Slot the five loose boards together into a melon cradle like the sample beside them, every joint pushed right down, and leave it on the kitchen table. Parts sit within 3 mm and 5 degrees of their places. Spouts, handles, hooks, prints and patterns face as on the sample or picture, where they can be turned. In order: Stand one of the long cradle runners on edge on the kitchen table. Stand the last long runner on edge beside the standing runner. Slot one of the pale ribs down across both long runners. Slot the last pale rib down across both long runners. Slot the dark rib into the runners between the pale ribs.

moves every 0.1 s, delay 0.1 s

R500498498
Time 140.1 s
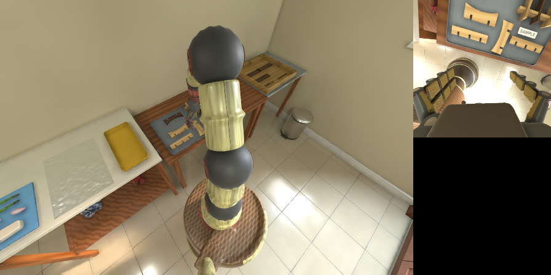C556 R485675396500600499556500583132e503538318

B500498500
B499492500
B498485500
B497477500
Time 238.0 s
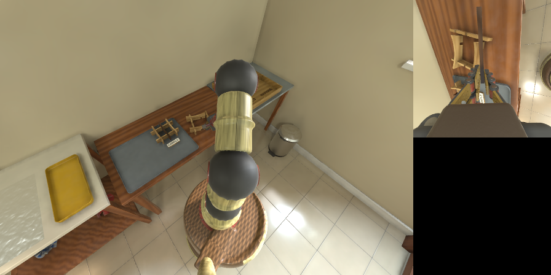C556 R497708410469586540545550426009e517559327

R483496514491503495500
R484497515491503495500
R484497516492504496500
R483497515493504496500
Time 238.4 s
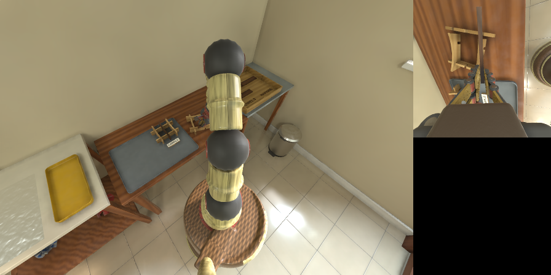C556 R490708417478593529545536418009e509553341

R483496514493504496500
R484496514493504496500
R484497516493504495500
R476498523491507494500
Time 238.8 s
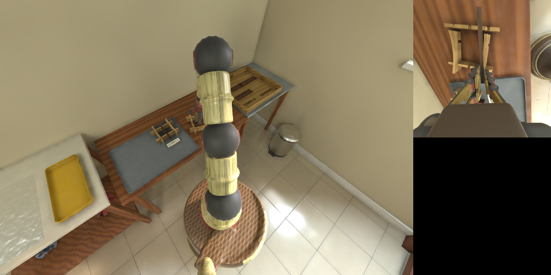C556 R482708424486598517542521412009e501556349

R468499531488510492500
R469503529489509492500
R476509522492507494500
R487511511496504497500
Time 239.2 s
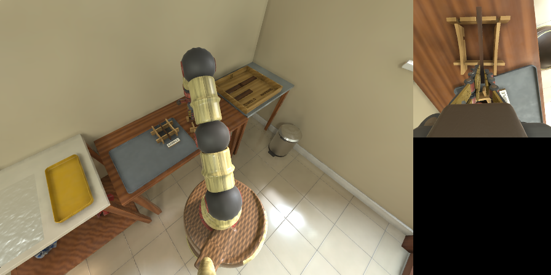C556 R470711436499600501531501405009e491569359

R496509503
R500506499
R500503498
R500501499500501500500
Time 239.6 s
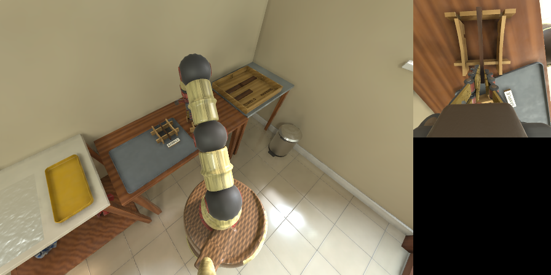C556 R468714437500600500530501405009e489572361

R500500499
R500499499
hold
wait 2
R501500499499500499500
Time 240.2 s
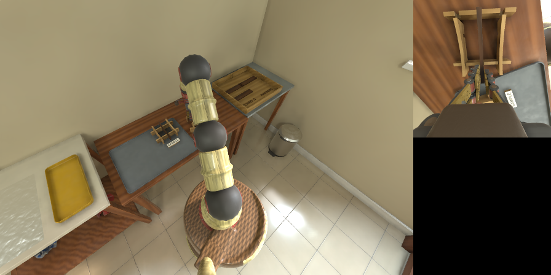C556 R468715437500600500530500405009e489573362

R501503499498499499500
R500504499
R500503499
R500502498
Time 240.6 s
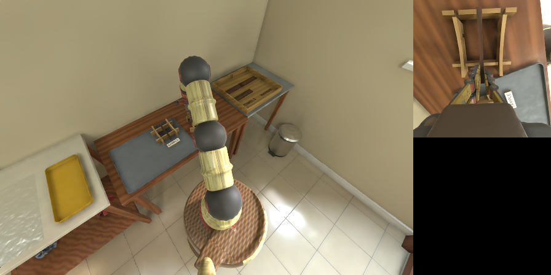C556 R468717437501600498530498405009e488575363

R501502498
R501503497
R501505498
R500506498
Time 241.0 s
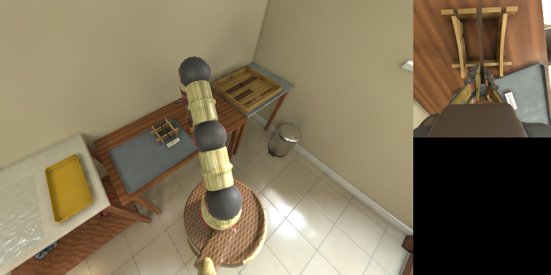C556 R468718438500600499531499405009e488576364

R500507497
R500507497
R501508497
R501508497
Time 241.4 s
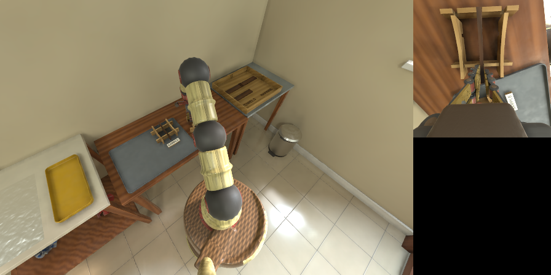C556 R468719438501600499531499405009e488577365

R501507497
hold
hold
R501504497
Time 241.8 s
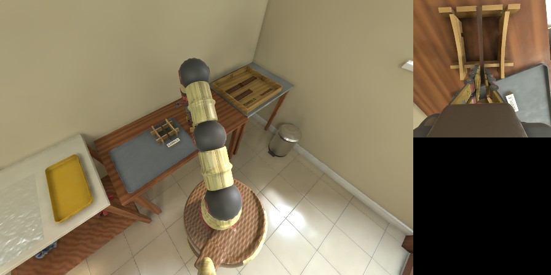C556 R468720438501600499531499405009e488578365

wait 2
R500506497500501500500
R500507496
R500509496
R500510496500500501500
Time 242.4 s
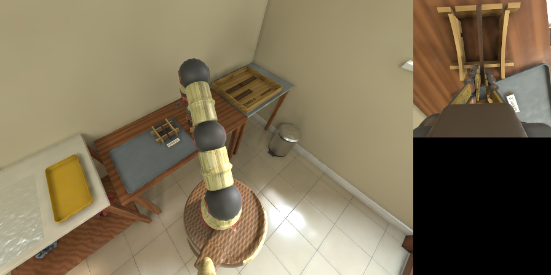C556 R468722438501600499530499405009e487578365

R501510496
R501511496
R501511496
R501511496
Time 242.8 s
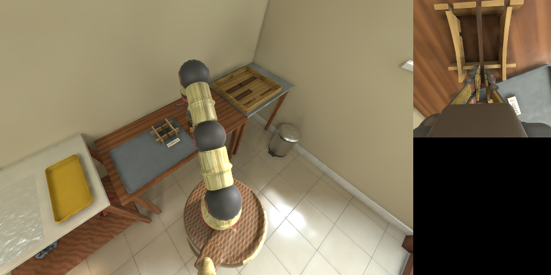C556 R468724438500600500530500405009e487579366

R501511496
R501510496
hold
R501507496
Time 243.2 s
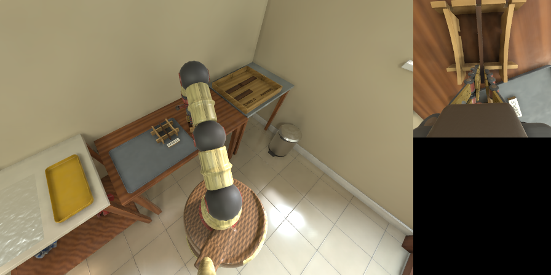C556 R468726438500600500530500405009e487581367

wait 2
R501504497
R500500498
R500489498
R500478499
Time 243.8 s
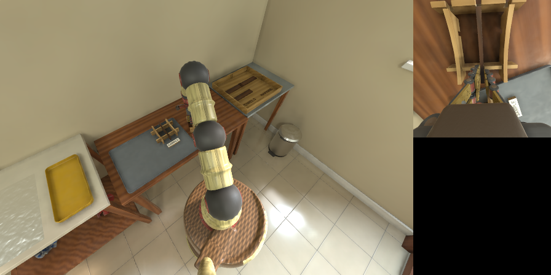C556 R468726438500600499530499404009e487581367

R502467499
R505467499
R512476502
R519488505
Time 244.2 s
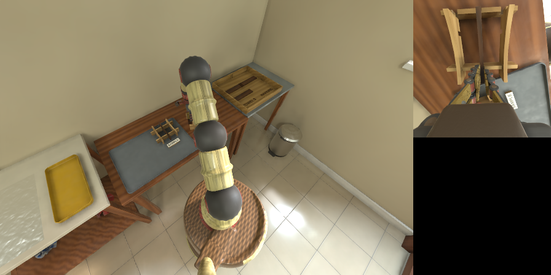C556 R469716438500600499530499404009e489574362

R523495507
R523498506
R516500503
R508501501501500499500
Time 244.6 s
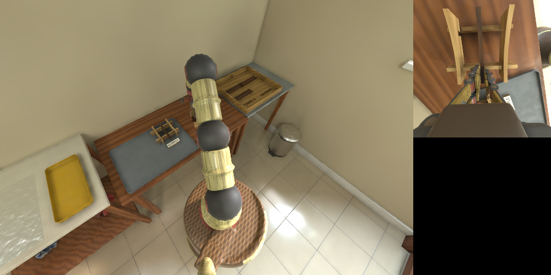C556 R478714440499600498530499404009e494574363

R503501500
R501501499
hold
hold
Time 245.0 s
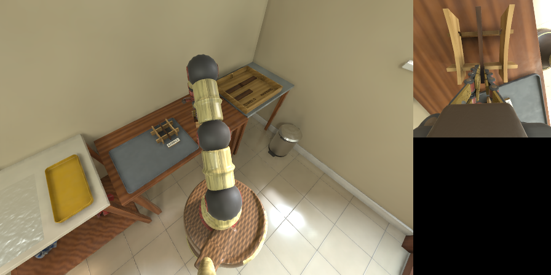C556 R480715441500600499530499405009e495574364

hold
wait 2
R500499499
R500501499
R500503498500499499500
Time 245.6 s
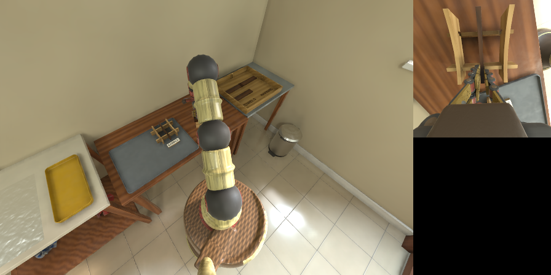C556 R480715441500600499530499404009e495575364

R500504498
R500505499
R501506499
R501506499
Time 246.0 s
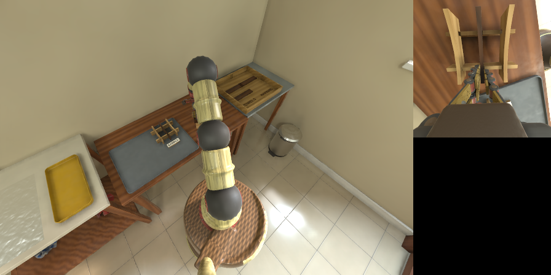C556 R480718441501600499530499405009e495576365

R500504498
R500501498
R499499498
R500498499
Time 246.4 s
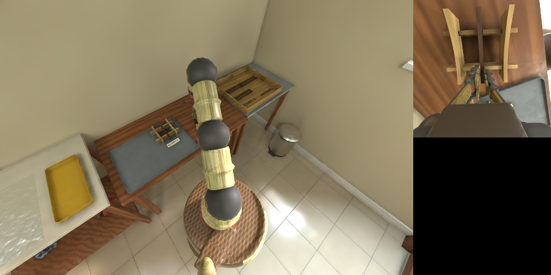C556 R480721441501600499530499405009e494578366

R501498500
R502498499
hold
R501498498
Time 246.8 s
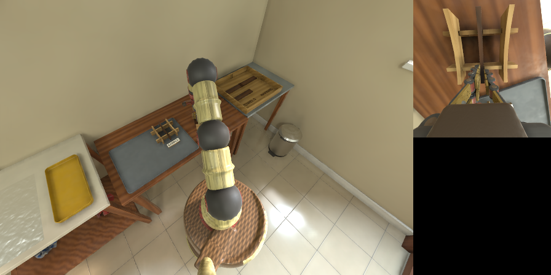C556 R480721441501600499530499405009e494578366

R500498498
R499499498
hold
R500498499
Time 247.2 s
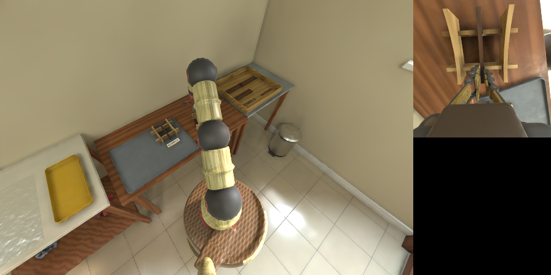C556 R480722441501600499530499405009e494579366

R501498500
hold
R501498499
R501498498
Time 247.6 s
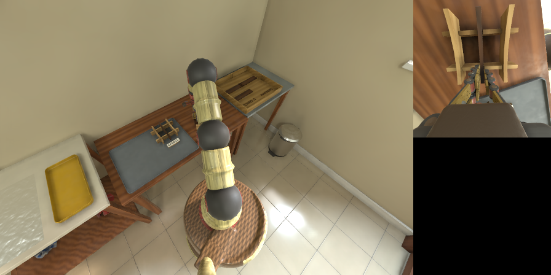C556 R480722441501600499530499405009e494579366

R500498497
R499499498
hold
hold
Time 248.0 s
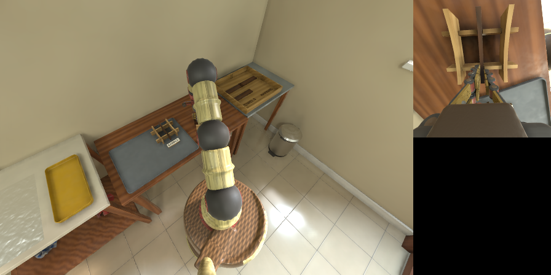C556 R480722441501600499530499405009e494579367

R501498500
hold
R502498499
R501498498
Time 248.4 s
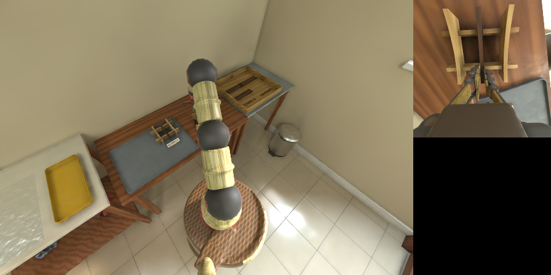C556 R480723441501600499530499405009e494579367

R500498497
R499498498
hold
R500498499
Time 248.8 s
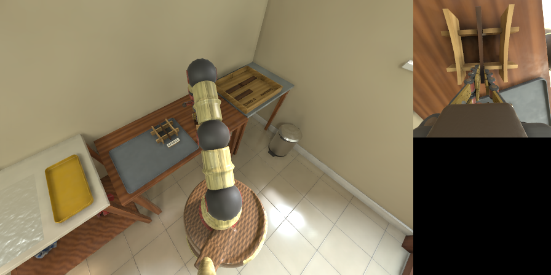C556 R480723441501600499530499405009e494579367

hold
hold
R501500499
R501502499
R500504499
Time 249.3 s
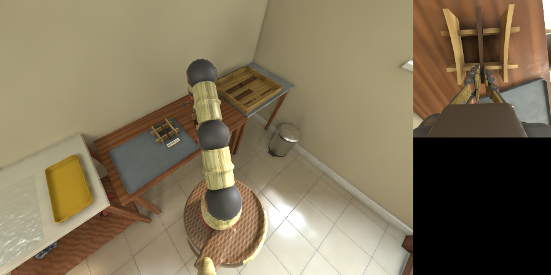C556 R480724441501600499530499405009e494580367

R500505499
R501505498
R501504497
R501503497
